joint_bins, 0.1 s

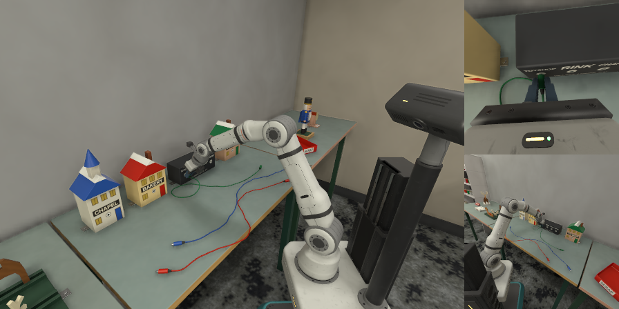R joints 38 26 94 -2 25 3, 594 -415 59, 45 -36 -82, -63 -77 -1, 13. Torso joints 351. Base. Camera 421 657 673, -4 -90 -42, -100 3 2

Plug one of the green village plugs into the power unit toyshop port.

128 128 128 128 128 128 0 128 128 128 128
